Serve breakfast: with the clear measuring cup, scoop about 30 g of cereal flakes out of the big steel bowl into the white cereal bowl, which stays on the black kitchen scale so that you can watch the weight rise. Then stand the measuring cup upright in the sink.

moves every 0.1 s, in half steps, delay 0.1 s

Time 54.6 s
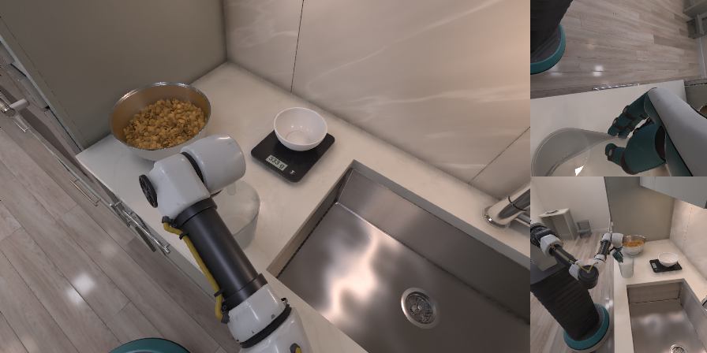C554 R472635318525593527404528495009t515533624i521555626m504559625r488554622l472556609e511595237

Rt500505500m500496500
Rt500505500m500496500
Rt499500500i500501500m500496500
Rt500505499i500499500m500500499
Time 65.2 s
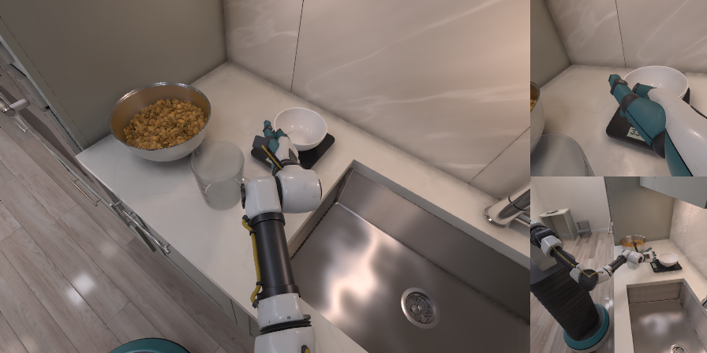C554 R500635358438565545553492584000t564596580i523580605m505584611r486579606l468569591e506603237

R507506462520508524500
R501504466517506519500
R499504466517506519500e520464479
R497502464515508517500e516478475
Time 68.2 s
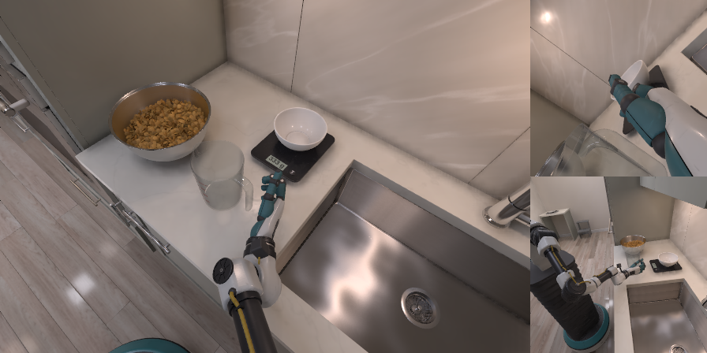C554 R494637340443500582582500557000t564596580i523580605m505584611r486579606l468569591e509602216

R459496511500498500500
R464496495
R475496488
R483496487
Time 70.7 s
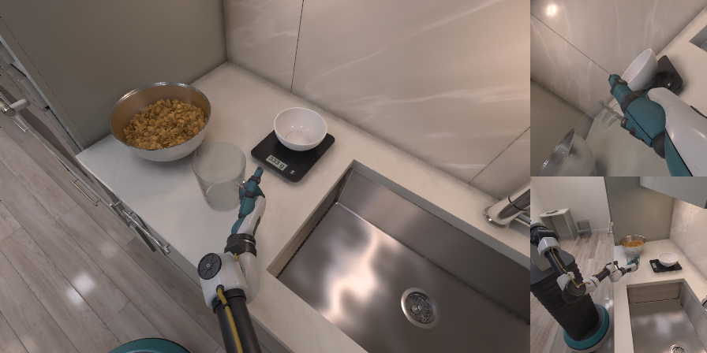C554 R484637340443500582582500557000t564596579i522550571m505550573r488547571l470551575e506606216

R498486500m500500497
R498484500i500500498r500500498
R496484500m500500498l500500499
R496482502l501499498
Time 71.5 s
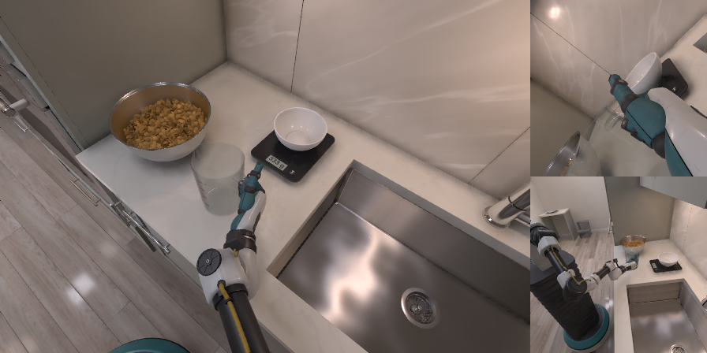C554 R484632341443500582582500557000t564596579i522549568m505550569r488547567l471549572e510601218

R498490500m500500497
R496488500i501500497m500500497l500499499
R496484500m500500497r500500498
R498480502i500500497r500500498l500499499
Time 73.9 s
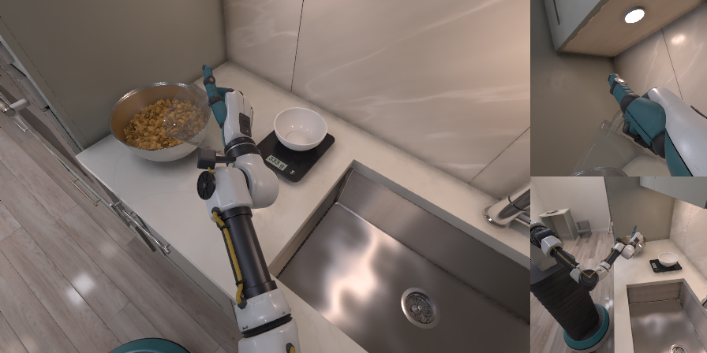C554 R469597365429528565535434567000t565595579i523546562m505547559r488546557l471547565e503606239

R438480549506494442500r500501498
R440484556506498442500l500500499
R437484563506500442500m500501497r500501498l500500499
R431484569504500444500
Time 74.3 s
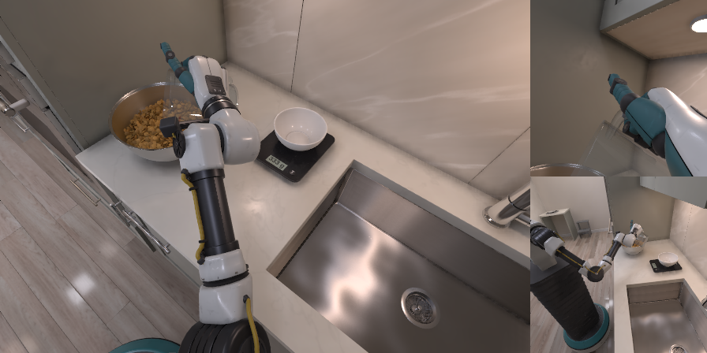C554 R457594377443552563502424564000t565595579i523546561m505547559r488545556l471547564e487615256

R422480570502498446500r500501498l500500499
R421482562498498446500l500500499
R424488548494496443500
R437500533490494445500r500501498l500500499
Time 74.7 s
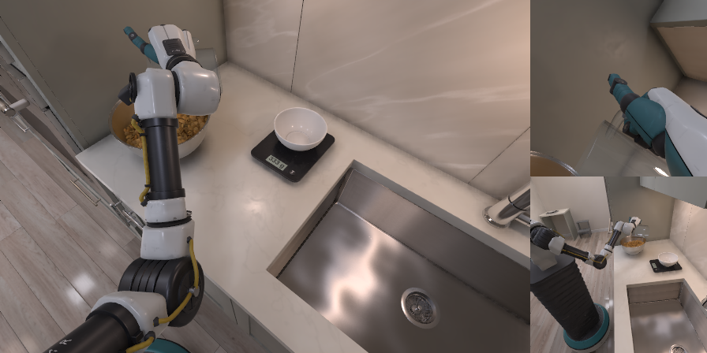C554 R443593393467570563470429563000t565595579i523546561m505547559r488545556l471547563e461614277

R458510519488496449500l500500499
R479516506489498457500
R490512499492498469500r499501498l500500499
R494506498495498482500l500500499
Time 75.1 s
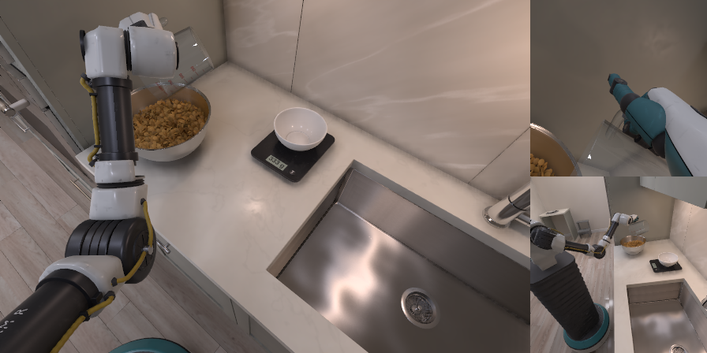C554 R434596398493582557445450567000t565595579i523546561m505547559r488545556l471547562e445607287

R496500498
Rl500500499
R498496496500500498500l500500499
Rr500501497
Rl500500499
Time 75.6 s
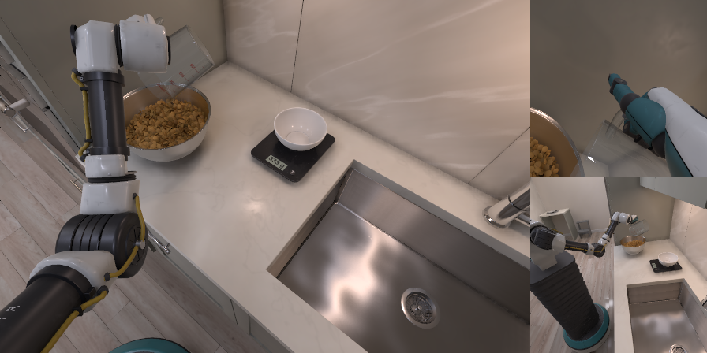C554 R434597398500584555441456567000t565595579i523546561m505547559r487545556l471548560e443606288

Rm500501497l500500499
Ri500501497
R498494494l500500499
hold
Rm500501497l500500499
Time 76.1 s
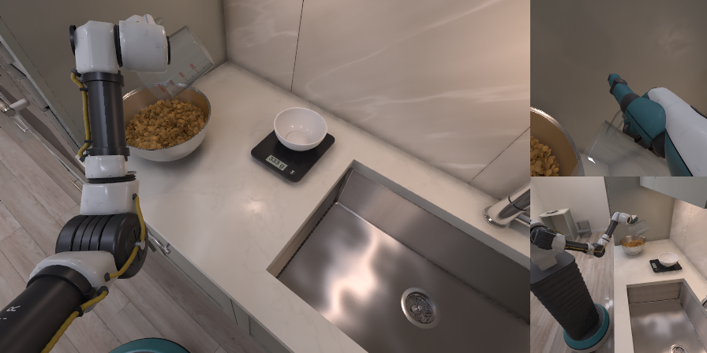C554 R434597398500584555441456567000t565595579i523546561m505547559r487545555l470548559e443606288

Rl500500499
hold
R496498496500500498500l500500499
R494504496500500494500
R490514495503500488500l500500499
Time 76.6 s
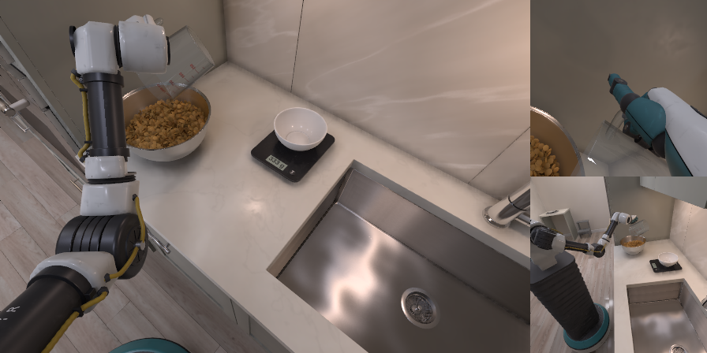C554 R434598397500584555440456567000t565595579i523546561m505546559r487545555l470548558e443606288

R486530493506500480500
R485546489506502474500l500500499
R481562487506502472500
R479570486508500473500l500500499
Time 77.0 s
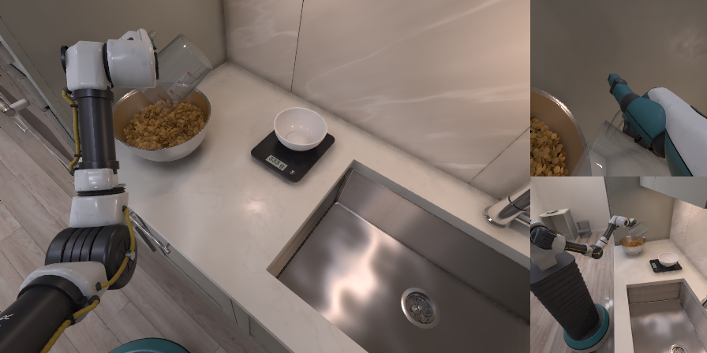C554 R432606396513581557435463566000t565595579i523546561m505546559r487545555l470548557e438610285

R479572488508500477500
R479568488507500483500l500500499
R481558489
R481548489500500500500
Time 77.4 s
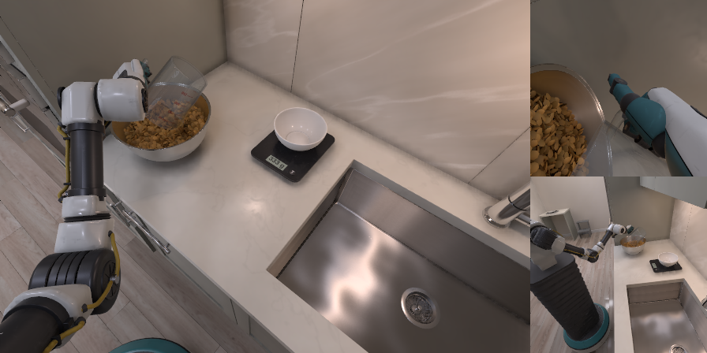C554 R428622395524575561430470565000t565595579i523546561m505546559r487545555l470548556e431618277

R481536491493500514500l500500499
R479524490488500527500
R479512488485500539500
R481500489480500547500
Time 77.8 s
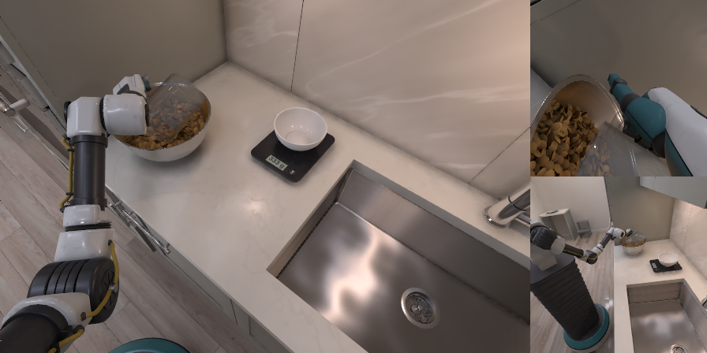C554 R424629393514581557434464566000t565595579i523546561m505546559r487544555l470548556e431620275

R485492493478500550500l500500499
R490488495478500554500
R500484498478500556500i500501497m500501497
R508482501478500554500
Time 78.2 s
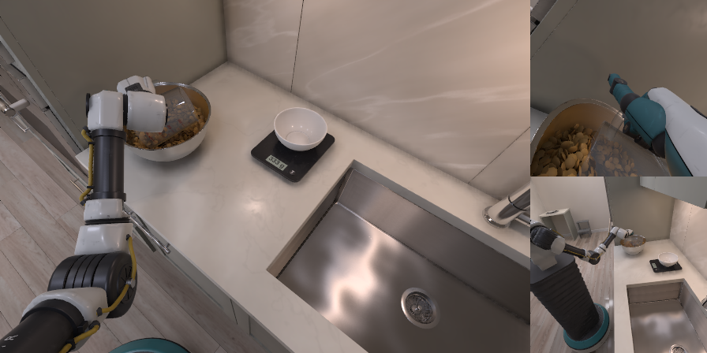C554 R421629391481588544450453573000t565595579i523546561m505546559r487544555l470547556e438619277

R514482505478500552500l500500499
R519482508478500554500
R523480508478500552500
R527478508478500552500
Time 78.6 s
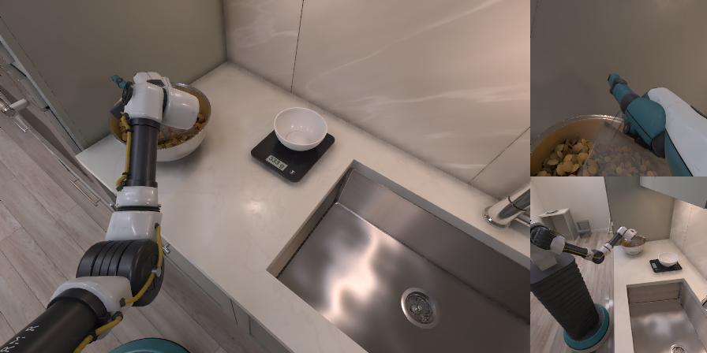C554 R423625393448580530469450581000t565595579i523546561m505546558r487544554l471547555e449614281

R529472510480502551500
R531460510482502549500
R525438508487500537500
R520420506493500517500l500500499
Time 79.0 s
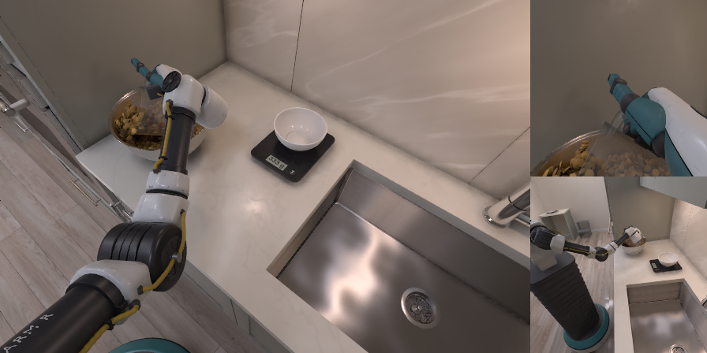C554 R429618395423561520486454588000t565595579i523546561m505546558r487544555l471547555e458607285

R514414503502500494500
R510418501512500475500r500501498
R500434498517500459500i500501499m500501499r500501500
R490454495520500449500
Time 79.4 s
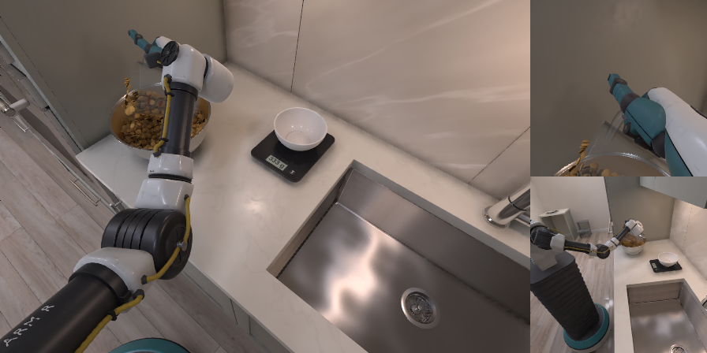C554 R433602396428566522483452586000t565595579i523546561m505546558r487544554l471547555e460602288

R481472492522500446500i500501497m500501497r500501497
R477482488522500446500
R475492486520500449500
R477498488517500457500l500500499
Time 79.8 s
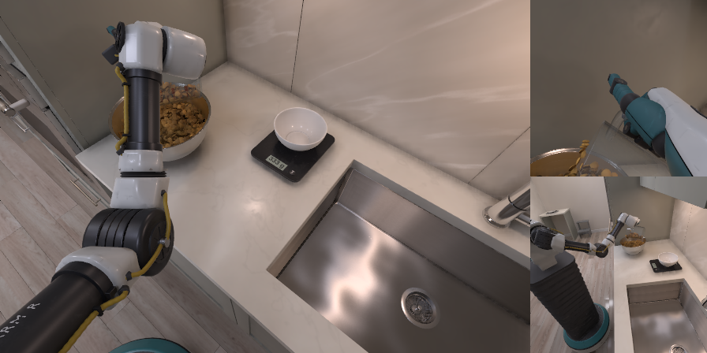C554 R430598395458584534463450578000t566595579i522546561m505546558r488544554l471547555e453603289

R483502491513500467500
R488502493510500477500
R494500494505500488500
hold
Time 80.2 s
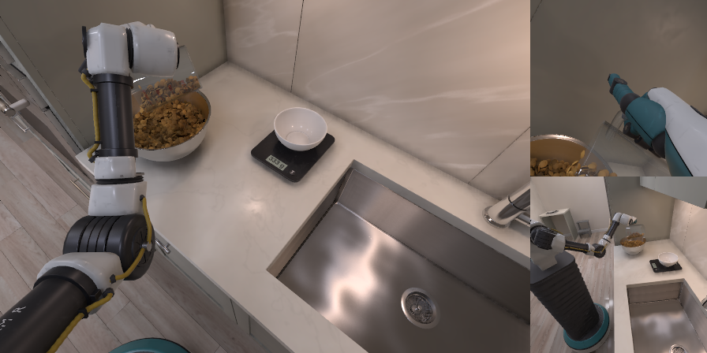C554 R428600394477588542453452574000t566595579i522545560m505546558r488544554l471547555e446606288

hold
R496494498
hold
R496494498500500498500
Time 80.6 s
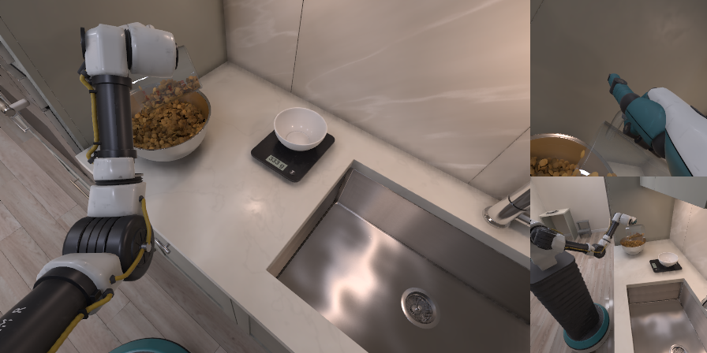C554 R428600394477588542453452574000t566595579i522545560m505546558r488544554l471547555e445606287

hold
hold
hold
hold
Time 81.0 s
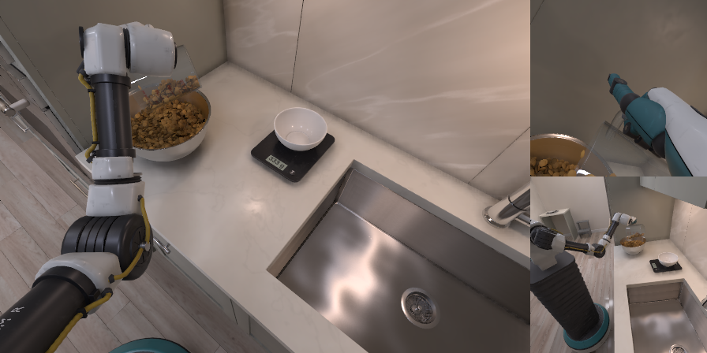C554 R428600394477588542453452574000t566595579i522545560m505546558r488544554l471547555e445606288

hold
hold
hold
R506494500498500506500
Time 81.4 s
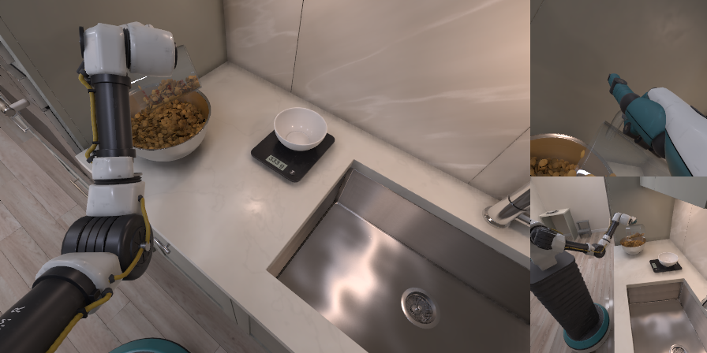C554 R428600394477588542453452574000t566595579i522545560m505546558r488544554l471547555e445606288

R514492503495500514500
R525486508490500525500
R533484513485500535500
R541482515483500543500
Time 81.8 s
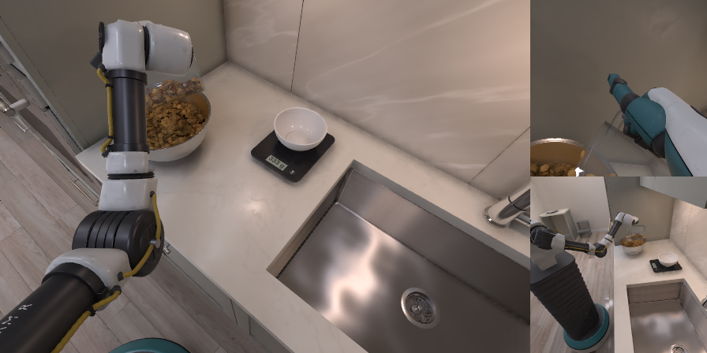C554 R431598396465586537459450577000t566595579i522546560m505546558r488544554l471547555e449604289

R545482515480500547500
R547480516478500550500
R545478513480500551500
R551478510485504543500l500500499
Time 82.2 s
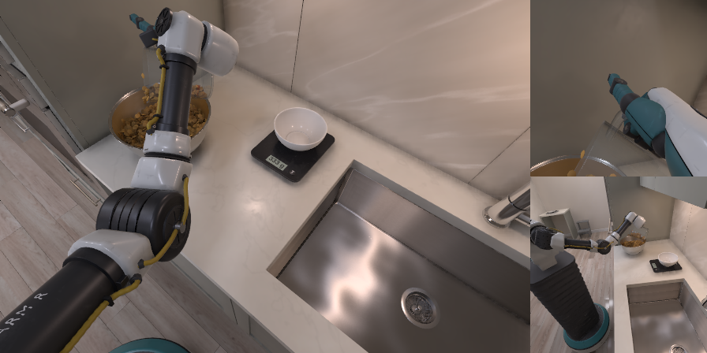C554 R440595400436573525477451584000t566595579i522545560m505546558r488544554l471547555e460594292

R560482507487510533500
R576486502492516521500
R592492497497520510500
R603498494500524502500
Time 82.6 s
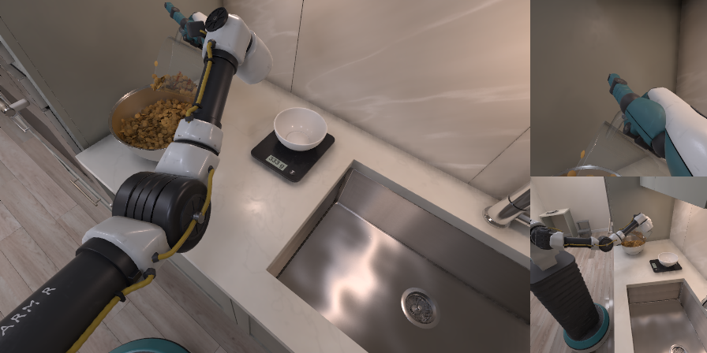C554 R455592402423559526495455589000t566595579i522545560m505546558r488544554l471546554e468586293

R603502490500526500500
R603504488498526498500
R601506486498526498500
R604504484500528500500
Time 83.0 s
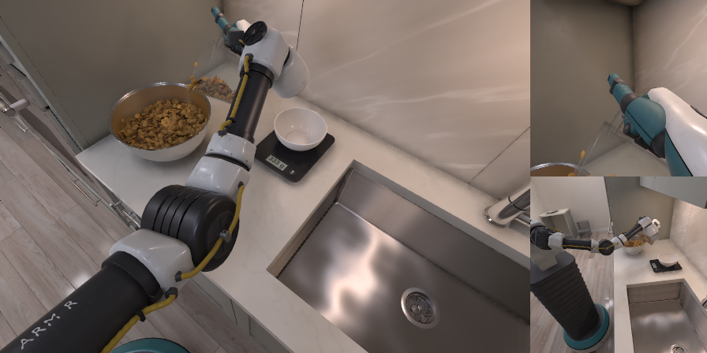C554 R478593401429559539512455589000t566595579i522545560m505546558r488544554l471546554e477587288

R600506482500528500500
R602504480500528500500
R600504478500528500500
R602502476500530500500
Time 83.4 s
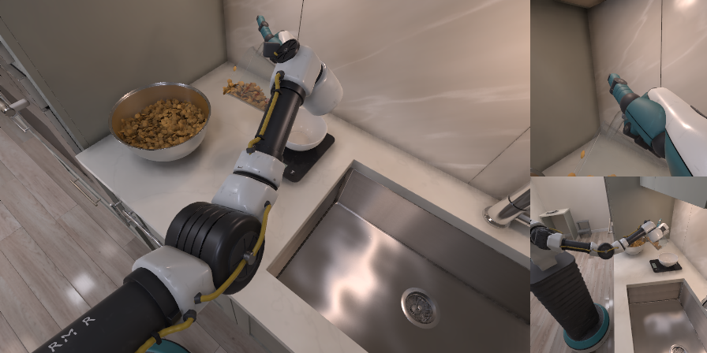C554 R501596398438559553530455584000t566595579i522545560m505546558r488544554l471546554e486588282

R598502473500528498500
R599502469502528498500
R597504467502530500500
R595510465502530502500
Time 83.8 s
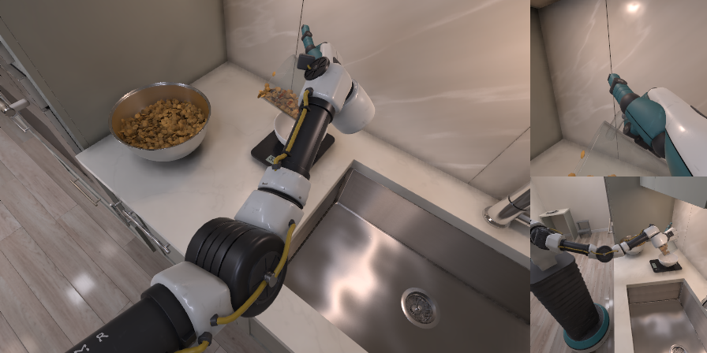C554 R523597394451558565547455576000t566595579i522545560m505546558r488544554l471546554e493588276

R591516465504530504500
R583526464504530504500
R573528467502528504500
R550524476498522500500
